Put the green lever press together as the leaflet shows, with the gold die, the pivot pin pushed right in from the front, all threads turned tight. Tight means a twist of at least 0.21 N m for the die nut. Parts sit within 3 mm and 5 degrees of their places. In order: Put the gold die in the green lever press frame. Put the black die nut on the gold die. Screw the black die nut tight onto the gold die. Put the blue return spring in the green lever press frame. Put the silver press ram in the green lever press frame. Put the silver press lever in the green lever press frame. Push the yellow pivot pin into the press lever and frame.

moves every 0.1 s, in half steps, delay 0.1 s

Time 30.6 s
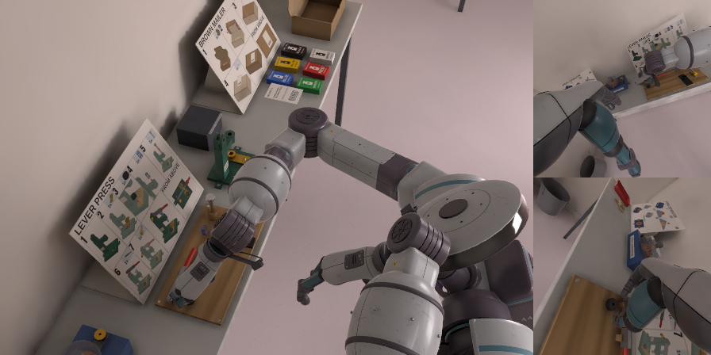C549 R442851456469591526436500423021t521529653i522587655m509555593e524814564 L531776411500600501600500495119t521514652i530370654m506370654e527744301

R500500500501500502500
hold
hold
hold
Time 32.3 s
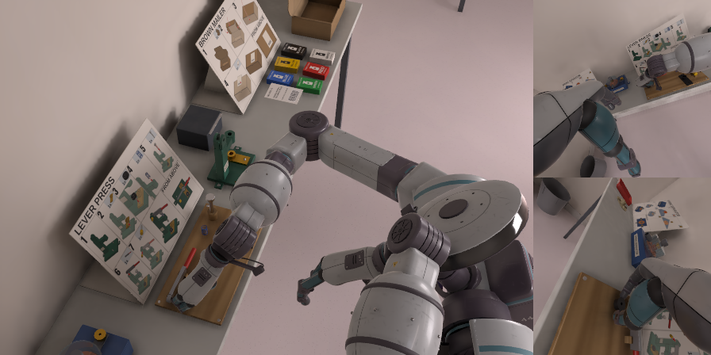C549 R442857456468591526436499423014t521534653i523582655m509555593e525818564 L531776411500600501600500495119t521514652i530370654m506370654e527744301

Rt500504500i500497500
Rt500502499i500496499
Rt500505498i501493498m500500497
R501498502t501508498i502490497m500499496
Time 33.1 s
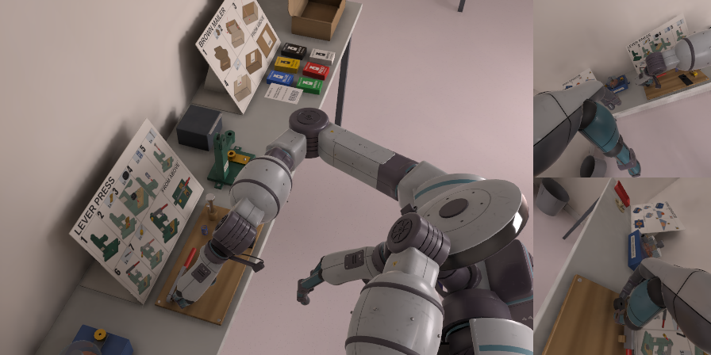C549 R443851456468591526436499423011t521535653i524579655m509554586e524814564 L532776411500600501600500495119t521514652i530370654m506370654e527744301

hold
Rm500500496
hold
R504496505500496500500m500500496
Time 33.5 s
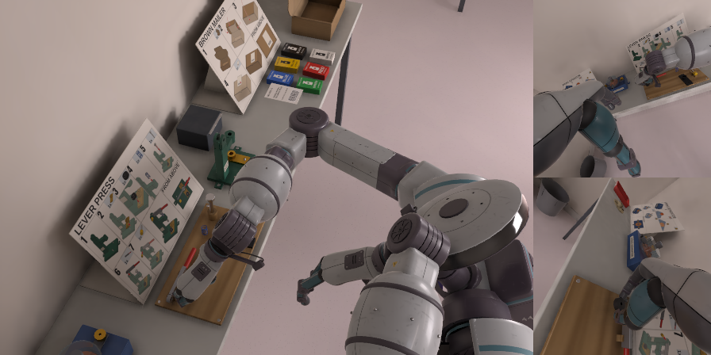C549 R442851456468591526436500423011t521535653i524579655m509555581e524814564 L531776411500600501600500495119t521514652i530370654m506370654e527744301

R510492518500490500500
R524486543500482500500m500501498
R537484573500474500500
R549484598500470500500
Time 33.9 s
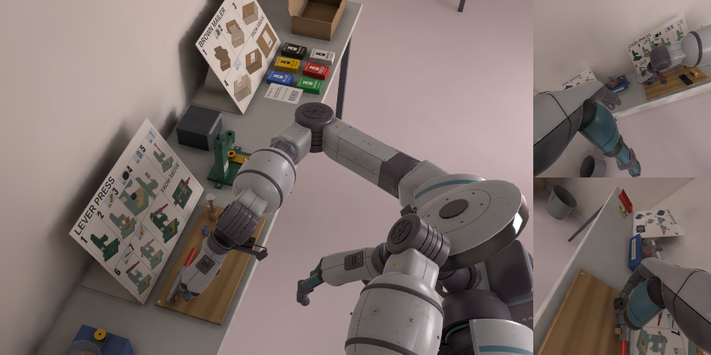C549 R447849463465591522445500416012t521535653i524579655m509555579e532813572 L531776411500600501600500495119t521514652i530370654m506370654e527744301

R555486614499470498500e619474588
R553486621500472497500
R550486624500472497500
R548490625500472497500
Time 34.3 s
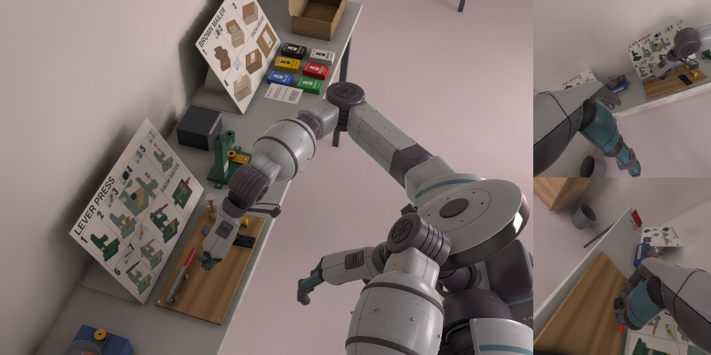C549 R457846487461591515464500407012t521535653i524579655m509556579e557808589 L532776411500600501600500495119t521514652i530370654m506370654e527744301

R544492626499474498500
R541494629500474497500
R538496629500474497500
R535500629500474497500e589478523
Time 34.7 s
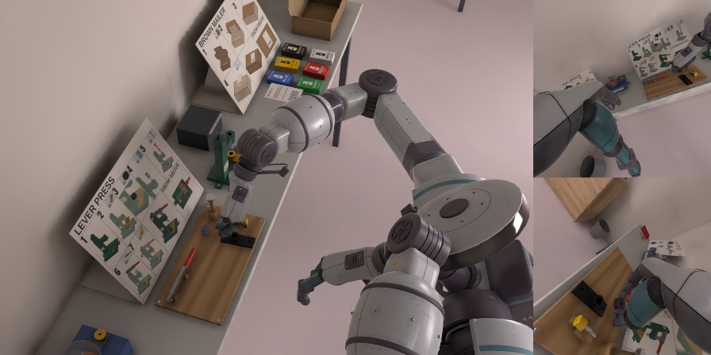C549 R467844515459591507484500401012t521535653i524579655m509556579e580805597 L531776411500600501600500495119t521514652i530370654m506370654e527744301

R534500630500474497500
R529502631500474497500
R528504632500474497500
R523506633500474497500
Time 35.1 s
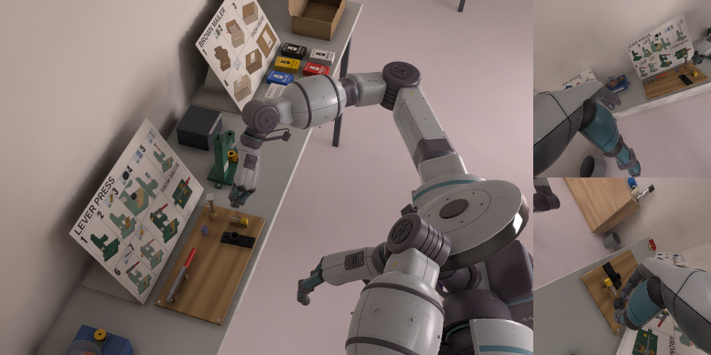C549 R473845541459591499502500400012t521535653i524579655m509556579e594802600 L531776411500600501600500495119t521514652i530370654m506370654e527744301

R521508633500474497500t502509498
R518510633503472497500
R515514633503470497500
R511514623503470497500
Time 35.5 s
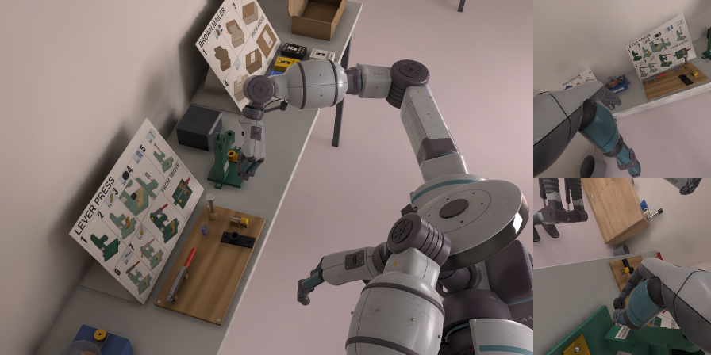C549 R476846564460591492520500402012t522535653i524579655m509556579e597802601 L532776411500600501600500495119t521514652i530370654m506370654e527744301

R505514607502472499500e469502498
R502516575502478499500
R500518543503484497500
R500518516
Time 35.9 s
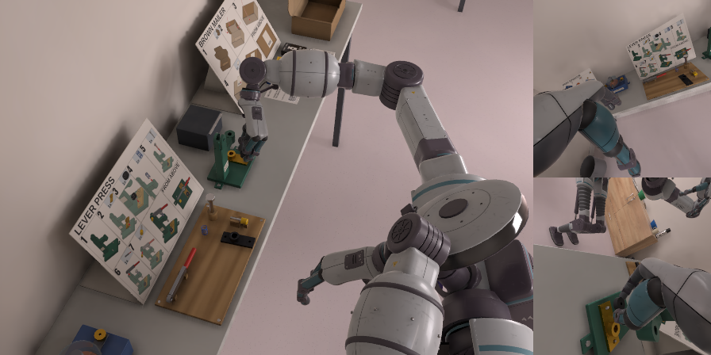C549 R477849580462591485536500407012t522535653i524579655m509556579e593803600 L531776411500600501600500495119t521514652i530370654m506370654e527744301

R498510504503496497500
hold
hold
R501500502
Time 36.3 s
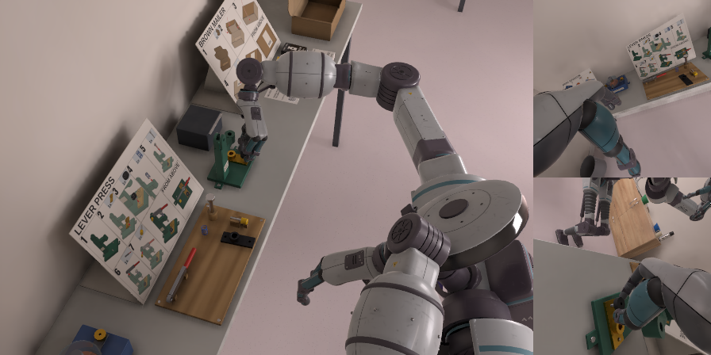C549 R477850580463592486537501407012t522535653i524579655m509556579e591803600 L531776411500600501600500495119t521514652i530370654m506370654e527744301

hold
hold
R500504500498500501500
R498510501498500504500
R498514501
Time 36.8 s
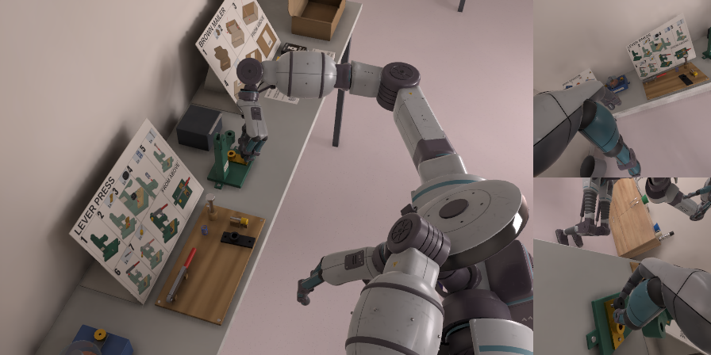C549 R477852580462591485537501407012t522535653i524579655m509556579e592803600 L531776411500600501600500495119t521514652i530370654m506370654e527744301

R500514500498504501500
R500510497498524501500
R500506497500548500500
R502506496500562500500
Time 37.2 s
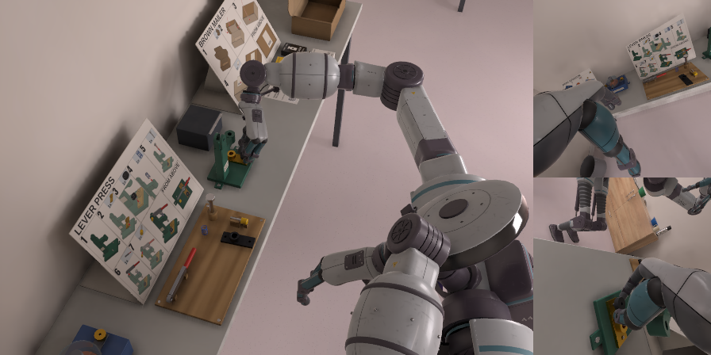C549 R477853580460591491522500402012t522536653i524579655m509556579e597802601 L531776411500600501600500495119t521514652i530370654m506370654e527744301

R502500496498564501500
R502500496498564501500
R499500496498564501500
R499500496500564503500
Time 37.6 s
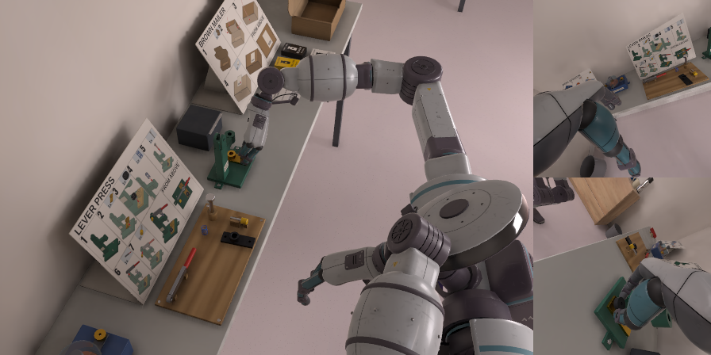C549 R476853580460591510478500403012t521536653i524579655m509556579e610798601 L531776411500600501600500495119t521514652i530370654m506370654e527744301

R499500496500564503500
R499500496500564503500
R498500494500564503500
R499502496500564503500
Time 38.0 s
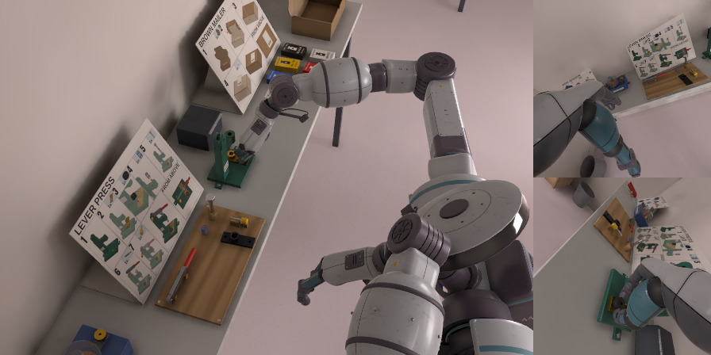C549 R476853580468591526438501422012t522536653i524579655m509556579e618794601 L531776411500600501600500495119t521514652i530370654m506370654e527744301

R496500495500560503500
R497500497500540503500
hold
hold
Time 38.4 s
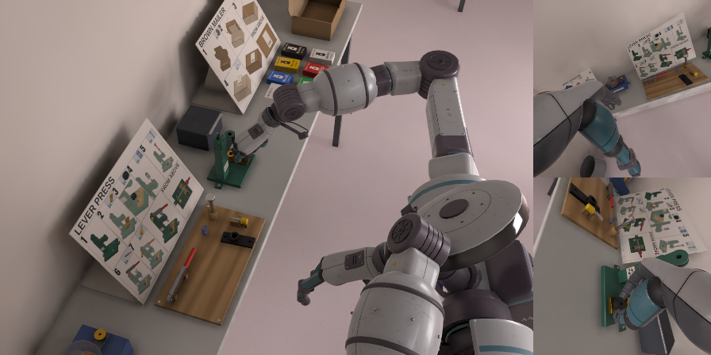C549 R476853580476591534418499443012t521535653i524579654m509556579e619793601 L531776411500600501600500495119t521514652i530370654m506370654e527744301

Rt503507499i500495499
Rt503504500i500497500m500500501
Rm500500503
Rt501504499i500497499
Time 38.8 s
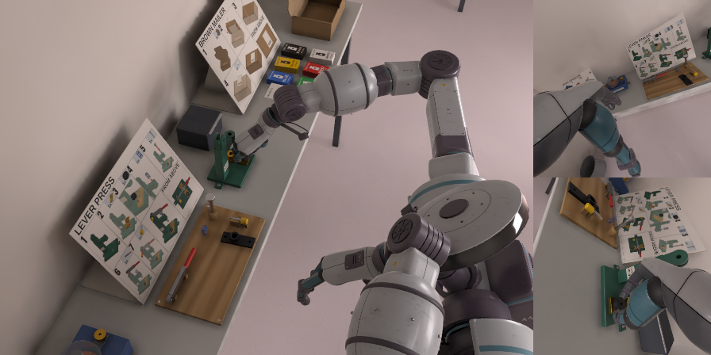C549 R476853580475591534418499443013t522534654i523580655m509555581e619793601 L531776411500600501600500495119t521514652i530370654m506370654e527744301

Rt500502499i500499499m500500499
Rt500500499i500500499
Ri500501500
Rt500499500
Ri500501500
R500500500500498500500t501498500i500502500
R503500500502478499500t501498500e504508502
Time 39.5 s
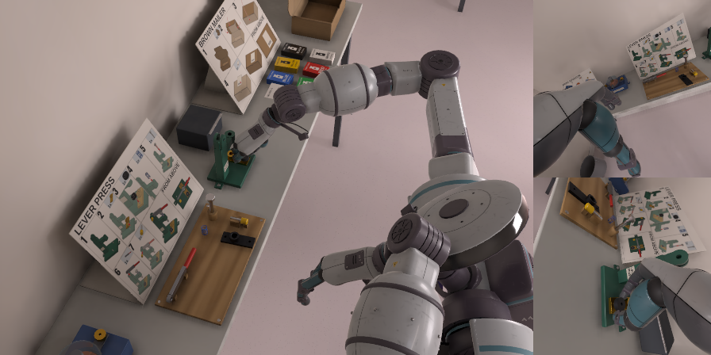C549 R476853580475591534418499442016t521532653i523582654m509555579e619793601 L531776411500600501600500495119t521514652i530370654m506370654e527744301

R505500503502456499500
R505498506501442502500i500501500m500499505
R499500508500436500500t500501500i500501500m500498509
R489498509500432500500m500499509
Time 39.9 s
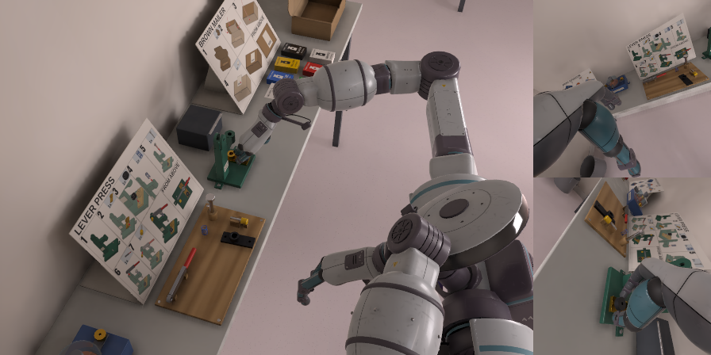C549 R477853580465590525444501417017t522531653i523584655m509554584e619795601 L532776411500600501600500495119t521514652i530370654m506370654e527744301

R482498510500438500500
R478502508498462501500t499500500m500500503
R478504506500486503500m500500503
R487502503i499501500
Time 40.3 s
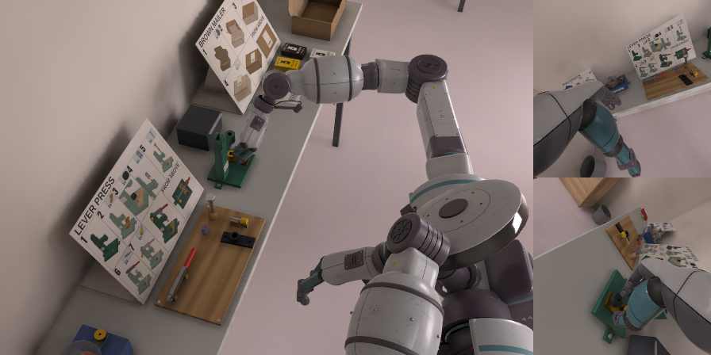C549 R473853582458590513470500405017t521532653i523584655m509553590e611798601 L531776411500600501600500495119t521514652i530370654m506370654e527744301

R496500501m499501502
hold
hold
R496502493m500500501
R494502484
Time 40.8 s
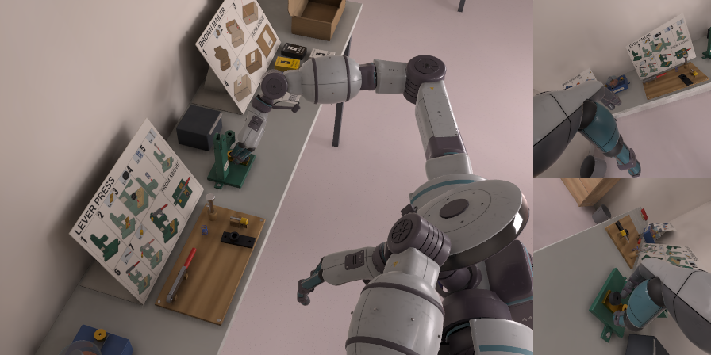C549 R472853582458590514470500405018t521532653i523585655m508554592e610798601 L531776411500600501600500495119t521514652i530370654m506370654e527744301

R500500479
R510500481500502500500
R522500489
R529500493
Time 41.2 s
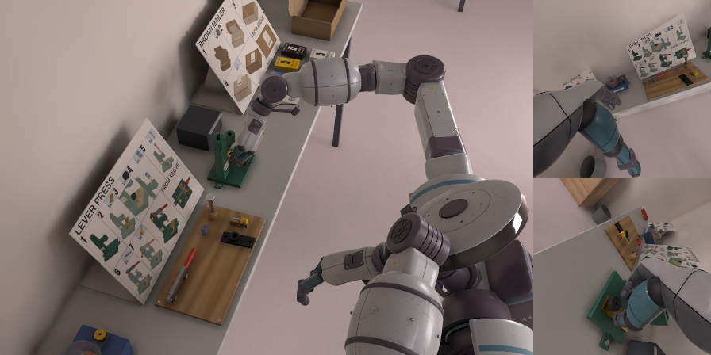C549 R473854578458590514469500405019t520531653i523585655m508554593e611798601 L531776411500600501600500495119t521514652i530370654m506370654e527744301

R530498492t503502500
R528498486t505505500
R523498477t506506500
R520500474t505508499
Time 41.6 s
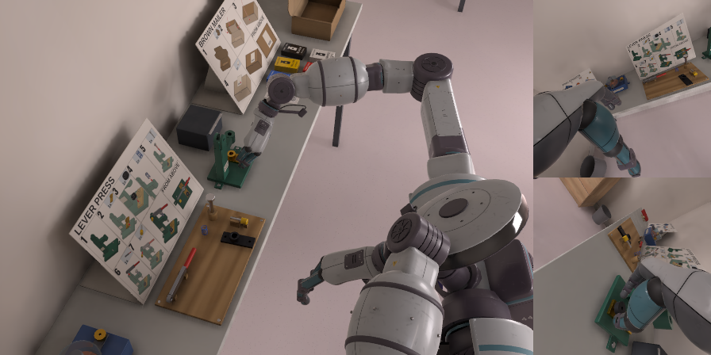C549 R478854577458590514469500405023t519526654i523585655m508554593e617795601 L531776411500600501600500495119t521514652i530370654m506370654e527744301

R518500479t504510499
R519500491t502510498
R523500530t500507499
R524500567t498500500
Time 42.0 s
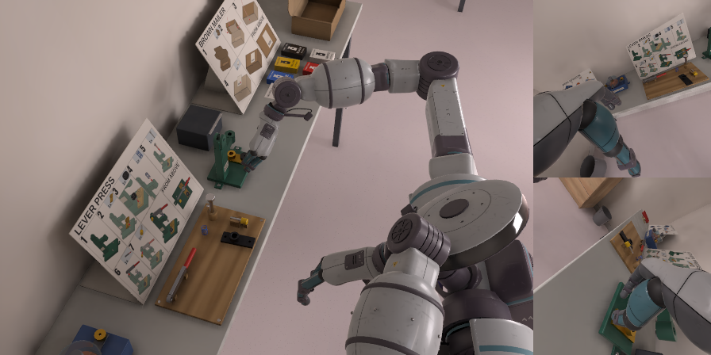C549 R482854574458590514469500405014t524535653i523585655m508554593e620794601 L531776411500600501600500495119t521514652i530370654m506370654e527744301

R508500562t497496501
R489502530
R476502505
R470502499i500498500
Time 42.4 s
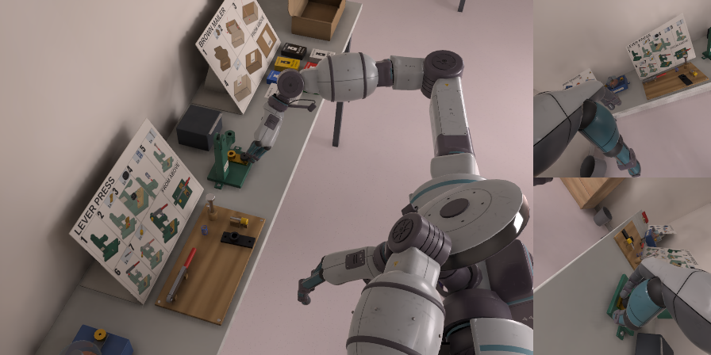C549 R483853583458590513469500405019t521532653i523588655m508554593e620794601 L532776411500600501600500495119t521514652i530370654m506370654e527744301

R469502501i500496500
R470502508i499495500
R472502514i499493499
R475502517i500491499
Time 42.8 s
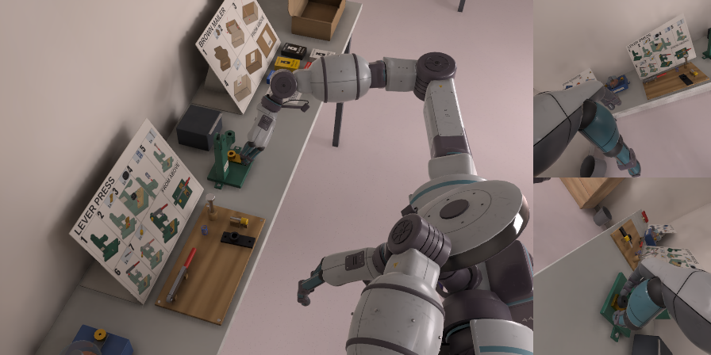C549 R477853583458590513470500405020t521532654i522590656m508554593e615796601 L531776411500600501600500495119t521514652i530370654m506370654e527744301

R475502511i501490498
R474500501i501489498
R477500483i501491498
R482500468i500494499
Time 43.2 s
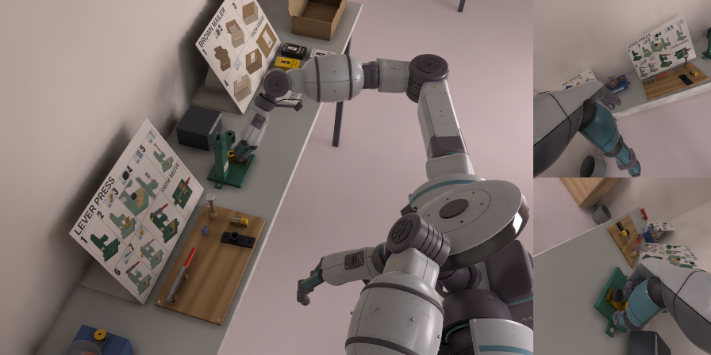C549 R473854583458590514469500405015t521532654i523580654m508554593e610798601 L531776411500600501600500495119t521514652i530370654m506370654e527744301

R495500464i499502501
R510498475i499505501
R522498489
R529500493
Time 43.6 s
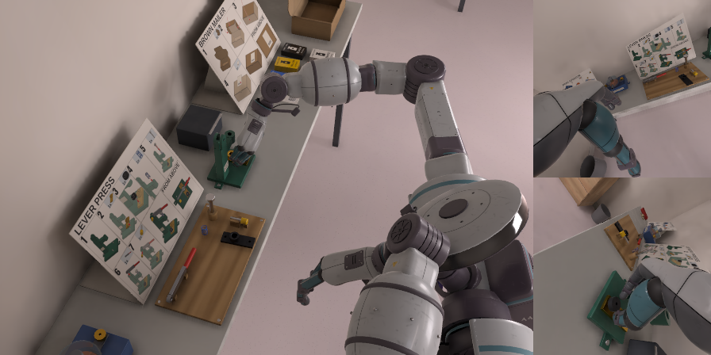C549 R473854578458590514469500405018t520530654i523582655m508554593e611797601 L531776411500600501600500495119t521514652i530370654m506370654e527744301

R529500491t503502499
R528498486t504504499i500501500
R523498477t505506499
R520500474t505509499
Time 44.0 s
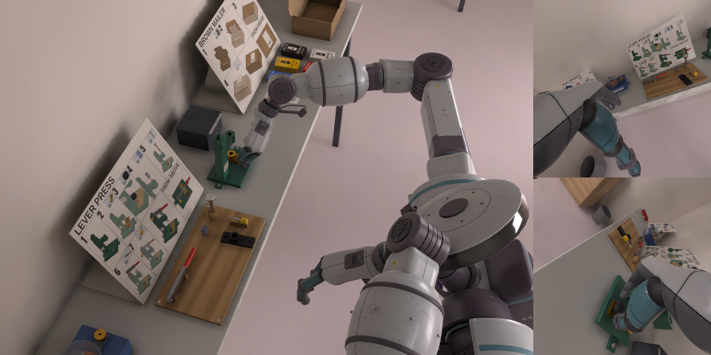C549 R478854577458589514469500405023t520526654i523584655m508554593e617795601 L531776411500600501600500495119t521514652i530370654m506370654e527744301

R518500479t503510499e516500500
R520500493t502510498
R522500531t500507499
R522502565t498499500
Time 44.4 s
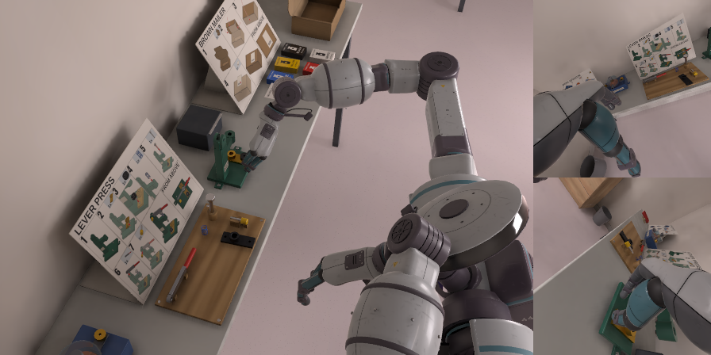C549 R482854574458590514469500405014t524535652i523584655m508554593e621794601 L531776411500600501600500495119t521514652i530370654m506370654e527744301

R507500560t498496501
R489500530t498496501
R476500505
R470502499
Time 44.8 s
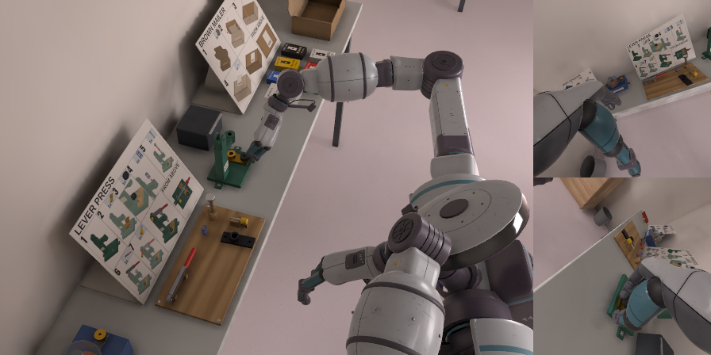C549 R484853583458590513469500405018t522532653i524587655m508554593e620794601 L532776411500600501600500495119t521514652i530370654m506370654e527744301

R469502501
R470502508i499496500
R472502514i499493499
R476502515i499491499
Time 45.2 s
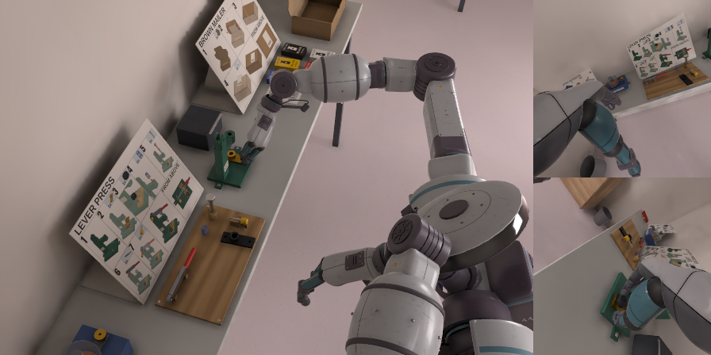C549 R478853582458590513470500405020t522532653i522590656m508554593e615796601 L531776411500600501600500495119t521514652i530370654m506370654e527744301

R475502511i500490498
R476500500i501489498
R477500483i501491498
R484500469i500495499
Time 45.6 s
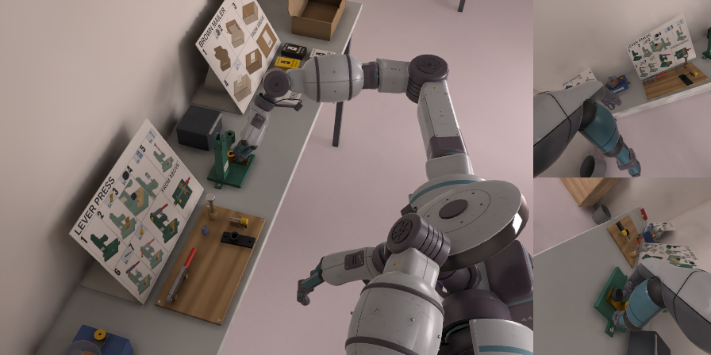C549 R473854584458590514469500405016t522532653i523581654m508554593e611798602 L531776411500600501600500495119t521514652i530370654m506370654e527744301

R495500464i499502501
R509500474i499505501
R522500486
R529500493
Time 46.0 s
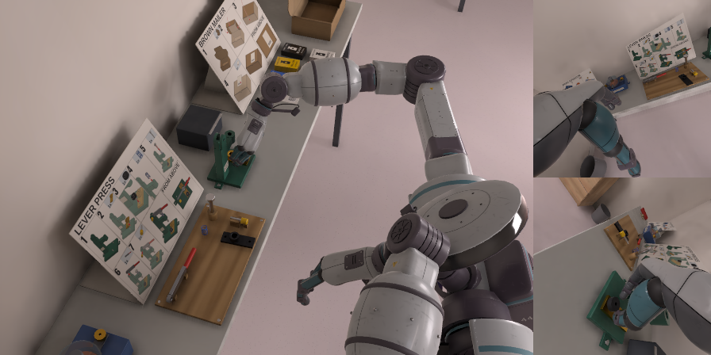C549 R473854578458590514469500405019t519530654i523583655m508554593e611798601 L531776411500600501600500495119t521514652i530370654m506370654e527744301

R530500492
R529500488t504505499
R524500479t505506499
R520500474t505508499
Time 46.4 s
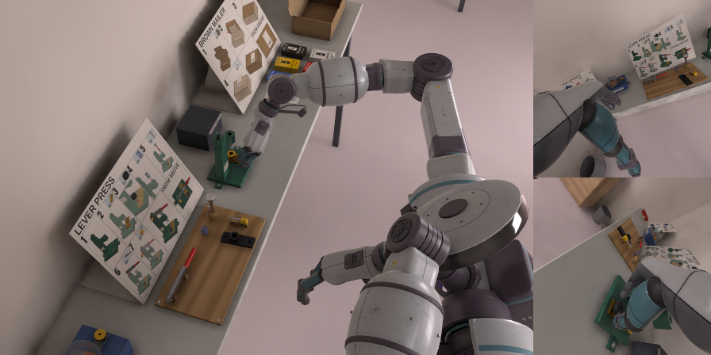C549 R479854576458589514468500405023t520526654i523584655m508554593e617795601 L531776411500600501600500495119t521514652i530370654m506370654e527744301

R519500476t504509498
R519500491t502510498
R522500531
R524500567t498500500e523500499
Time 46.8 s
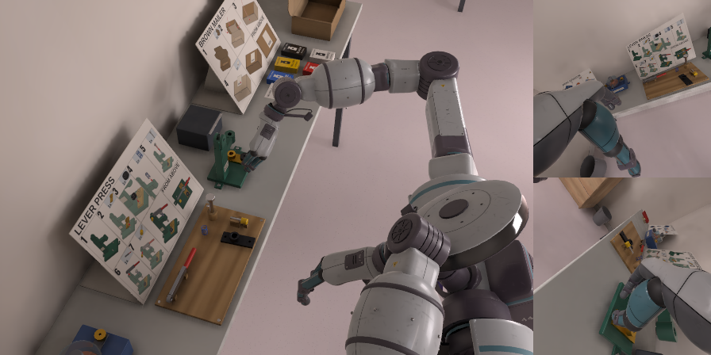C549 R482854574458590514469500405014t524535652i523584655m508554593e620794601 L531776411500600501600500495119t521514652i530370654m506370654e527744301

R508500562t498496501e507506499
R488500532t498496501
R477504504
R469502498
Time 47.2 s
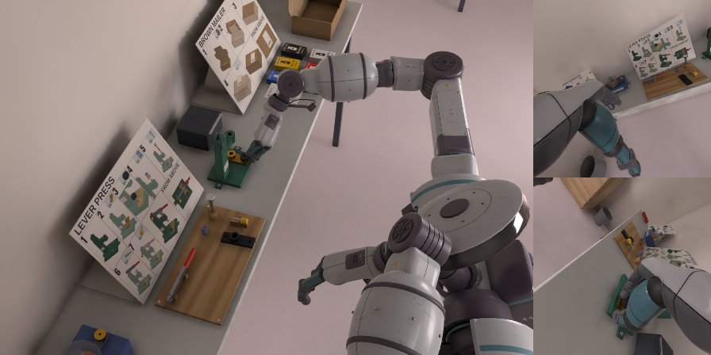C549 R483853583458590513470499405018t522532653i523587655m508554593e620795601 L532776411500600501600500495119t521514652i530370654m506370654e527744301

R466502500
R470502508
R472502514i499493499
R475502514i500491499
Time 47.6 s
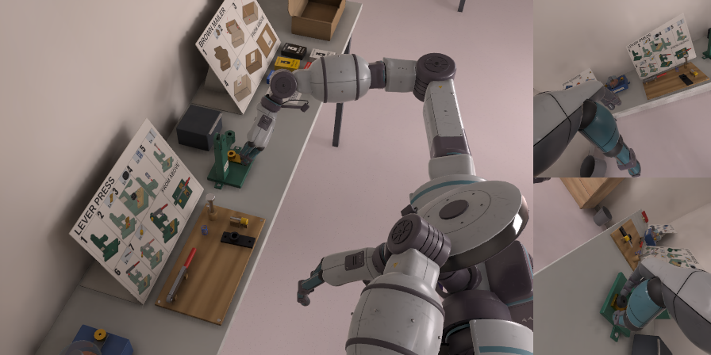C549 R478853582458590513470500405020t522532653i522590655m508554593e615797601 L531776410500600501600500495119t521514652i530370654m506370654e527744301

R471502504i501490499
R470500489i501489498
R478500487
Ri499500500
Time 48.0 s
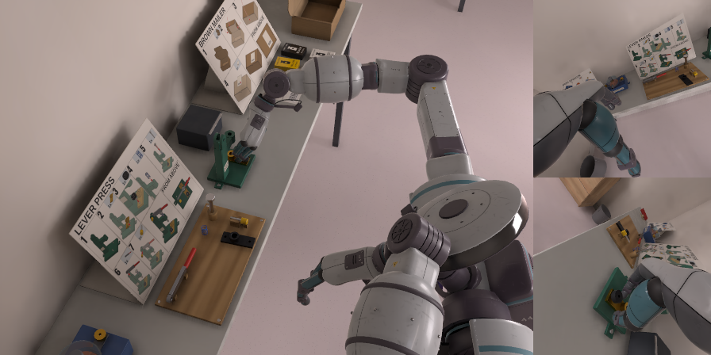C549 R472854583458590514469500405015t522532653i523580654m508554593e610798602 L531776411500600501600500495119t521514652i530370654m506370654e527744301

R499500496i499504501
hold
R500500500i500503500
R499500496
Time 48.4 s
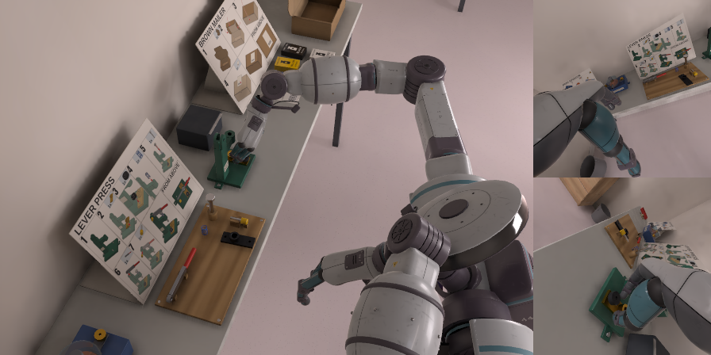C549 R472854582458590514469500405017t522532653i523583655m508554593e610798601 L532776411500600501600500495119t521514652i530370654m506370654e527744301

R495500486500498500500i500501500
R497500479
R507502478
R518500484
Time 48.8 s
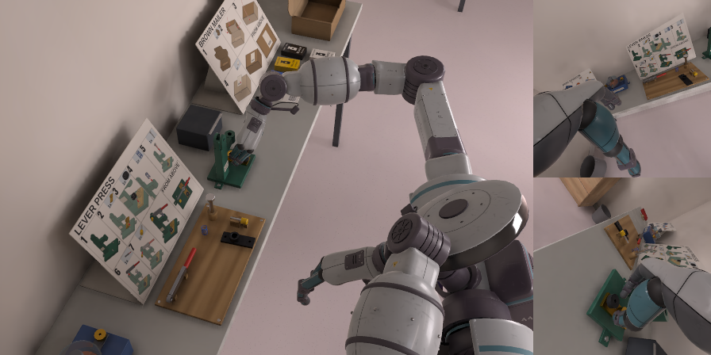C549 R472854578458590514470500405017t521532653i523584655m508554593e610798601 L531776411500600501600500495119t521514652i530370654m506370654e527744301

R526500493
R529500493
R531500489t504504500
R527500482
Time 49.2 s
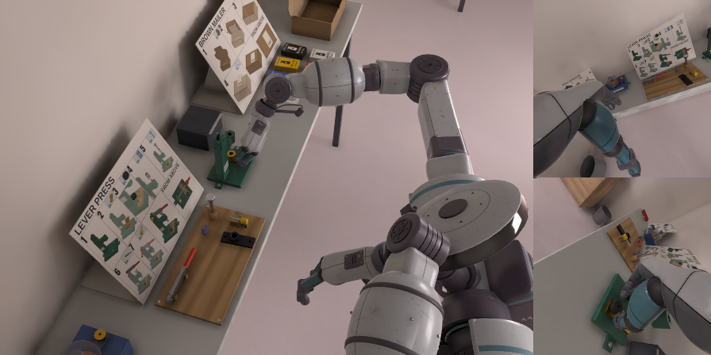C549 R476854578458589514469500405023t518527654i523584655m508554593e615796601 L531776411500600501600500495119t521514652i530370654m506370654e527744301

R522500473t506508499
R519500476t505510499
R518502481t504512498
R522502510t501510498
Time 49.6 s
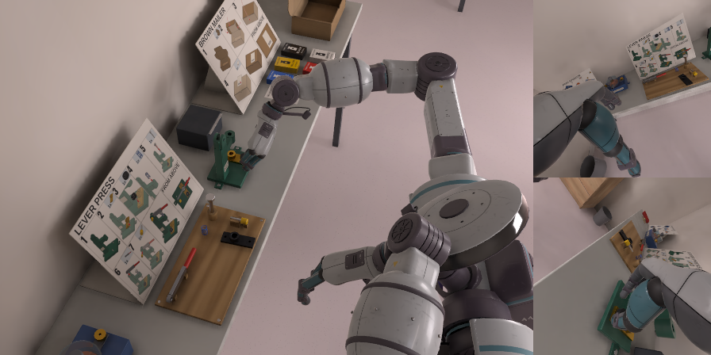C549 R481854574458589514469500405019t524530654i523584655m508554593e619795601 L532776411500600501600500495119t521514652i530370654m506370654e527744301

R525500553t499503499
R515498569t497497501
R498500547t497495501
R482502516
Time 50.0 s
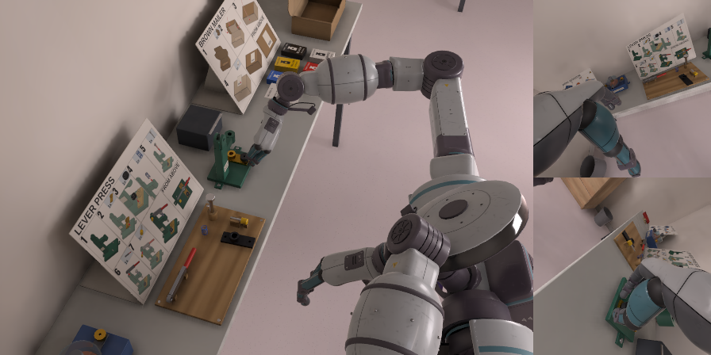C549 R484854583458590513470500405016t522534653i523585655m508554593e621794601 L532776411500600501600500495119t521514652i530370654m506370654e527744301

R475502498
R469502498
R469502504i499497500
R469502511
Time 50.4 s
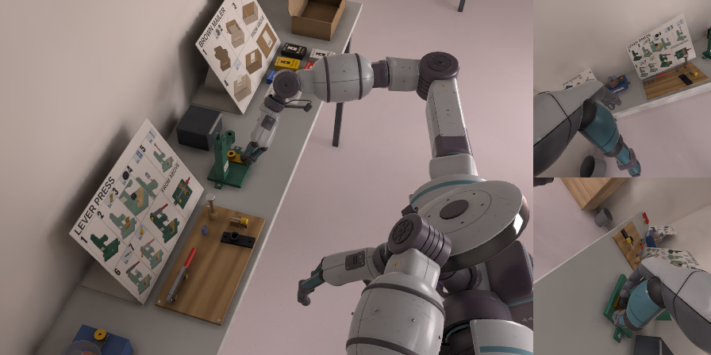C549 R479853582458590513470500404020t521532653i523589655m508554593e617796601 L532776410500600501600500495119t521514652i530370654m506370654e527744301

R473502515i499493499
R476502513i500492499
R476500505i500491498
R475500490i500491498
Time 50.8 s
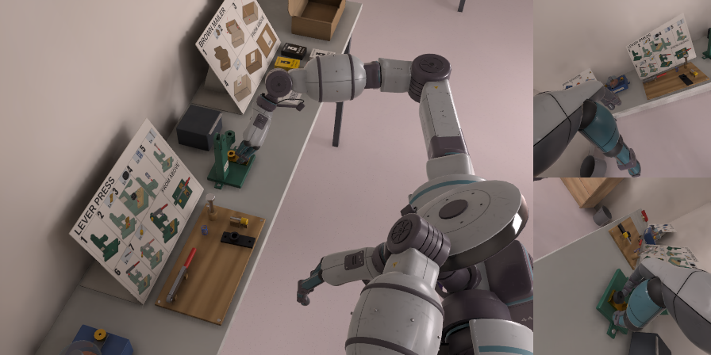C549 R475854584458590513470500405019t521532653i522587655m508554593e612797601 L531776411500600501600500495119t521514652i530370654m506370654e527744301

R480500475i500494499
R490500467i499500500
R503500470i499503501
R515498481i499504501
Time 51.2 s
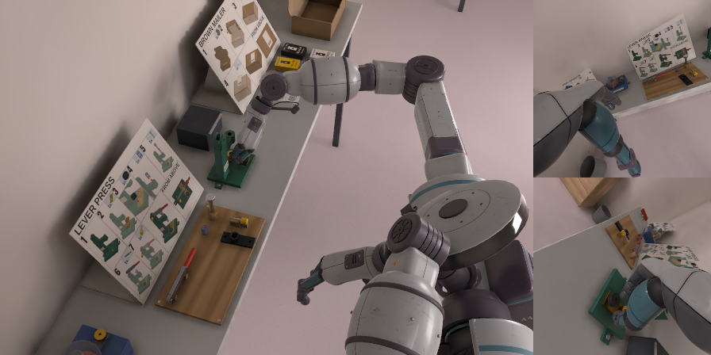C549 R472854578458590514470500405016t521532653i523582654m508554593e610798601 L531776411500600501600500495119t521514652i530370654m506370654e527744301

R525500492
R529500493
R531500489t504503500
R527498482t505505500
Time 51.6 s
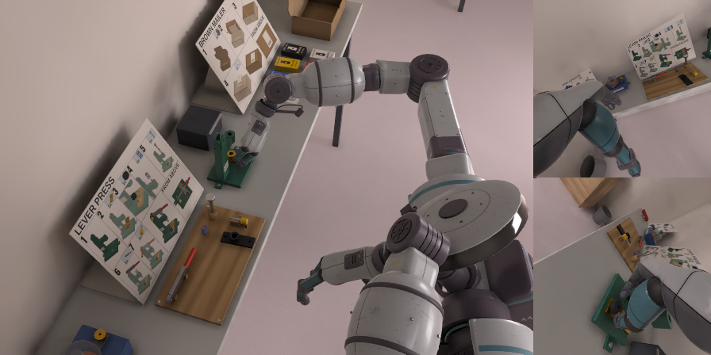C549 R476854578458590514469500405022t518527654i523584655m508554593e615796601 L531776411500600501600500495119t521514652i530370654m506370654e527744301

R522498473t506508500
R519500476t505510499
R518502481t504512498
R522502510t501510498e520496499
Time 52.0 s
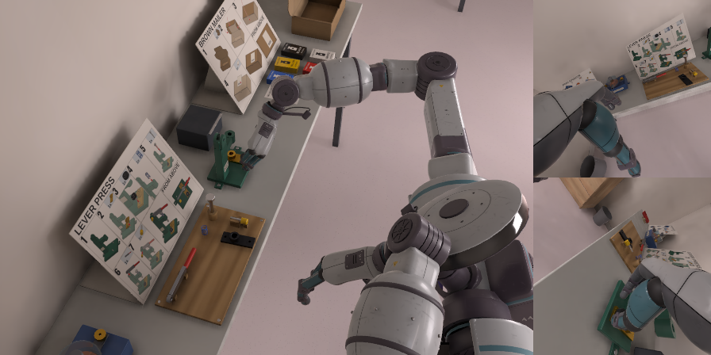C549 R481854574458590514469500405019t524530654i523584655m508554593e619794601 L532776411500600501600500495119t521514652i530370654m506370654e527744301

R525500553t499503499e524496497
R515498569t497497501e517498498
R498500547e496504501
R481502514t498497501
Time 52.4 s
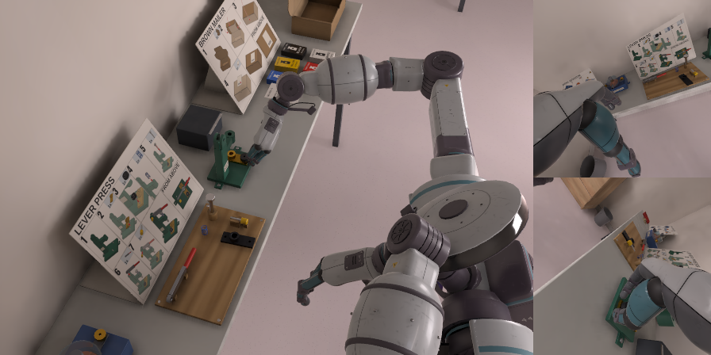C549 R484854582457589513470500405015t522534653i523584655m508554593e622794601 L532776411500600501600500495119t521514652i530370654m506370654e527744301

R472502498t499498500
R469502498
R470502505i499497499
R472502511
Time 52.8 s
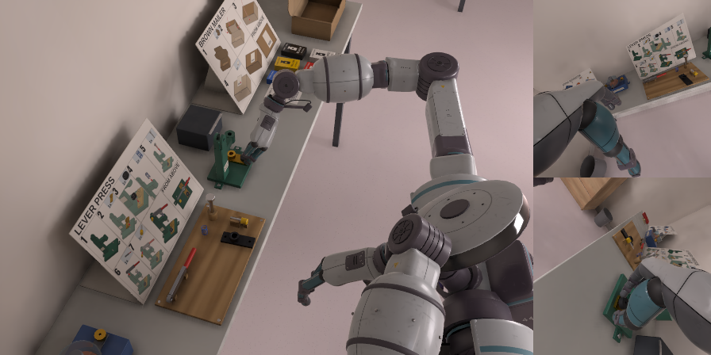C549 R480854582458590513470500404020t521532653i523589656m508554593e617796601 L532776410500600501600500495119t521514652i530370654m506370654e527744301

R475500514i500493499
R476500513i501492499
R474500507i501490498
R477500491i501491498
